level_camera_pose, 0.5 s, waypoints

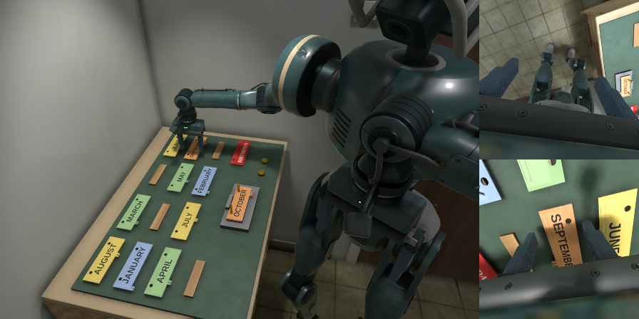R -198 809 1061, 1 100 -1, -97 1 24, 66. L 167 424 312, 0 100 0, -71 0 70, 110. Base. Camera 862, -1 64 77, 100 2 0
R451702515501600499403501524066 L542606328500600500429500570110 B500500500

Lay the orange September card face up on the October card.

R451709515500600499403501523059
